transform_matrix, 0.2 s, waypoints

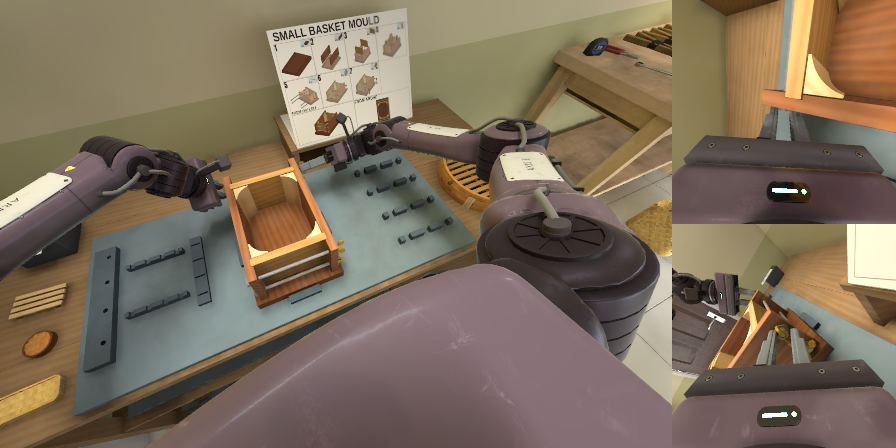R 606 -277 129, 33 91 -25, 60 -41 -69, 19. L 652 -48 131, 43 -35 -83, -85 16 -50, 16. Base. Head -35 56. Camera 115 -43 638, 46 -32 -83, -57 -82 0
right matrix: 0.729 0.600 0.330 0.606 -0.075 -0.409 0.909 -0.277 0.680 -0.688 -0.253 0.129; gripper: 0.019
left matrix: -0.307 -0.850 0.428 0.652 -0.924 0.159 -0.348 -0.048 0.228 -0.502 -0.834 0.131; gripper: 0.016
base: 0.000 0.000 0.000
head: -0.608 0.975

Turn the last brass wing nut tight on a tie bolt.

right matrix: 0.922 0.202 0.331 0.607 -0.252 -0.336 0.907 -0.276 0.295 -0.920 -0.259 0.128; gripper: 0.021
left matrix: -0.307 -0.850 0.429 0.652 -0.924 0.158 -0.348 -0.048 0.228 -0.503 -0.834 0.131; gripper: 0.000
head: -0.605 0.975
